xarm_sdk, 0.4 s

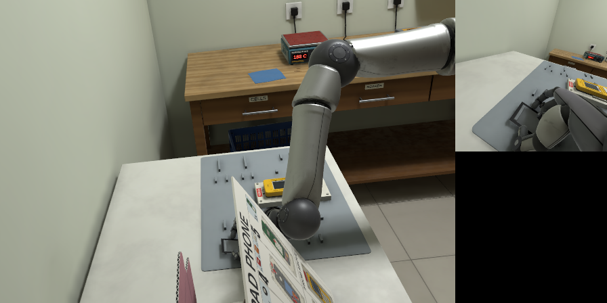R 587 -141 827, 59 -10 -80, -17 -99 0, 23, tips 14 14 91, 14 63 91, 6 37 59, -8 34 53. Base. Camera 696 491 1418, -16 -85 -50, -97 24 -9
arm.set_servo_cartesian([586.8, -140.8, 826.9, 179.9, -36.9, -9.5])
arm.set_gripper_position(247)
arm.move_thumb(13.7, 14.0, 90.8)
arm.move_index(13.8, 63.1, 91.5)
arm.move_middle(5.6, 36.8, 58.9)
arm.move_ring(-8.2, 33.8, 52.7)
base.move(0.0, 0.0, 0.0)

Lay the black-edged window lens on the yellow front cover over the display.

arm.set_servo_cartesian([586.1, -140.6, 841.7, 179.9, -36.9, -9.5])
arm.set_gripper_position(89)
arm.move_thumb(13.7, 19.0, 89.6)
arm.move_index(14.5, 57.2, 89.7)
arm.move_middle(5.6, 36.8, 54.9)
arm.move_ring(-8.2, 33.8, 50.7)
base.move(-0.1, 0.1, 0.0)
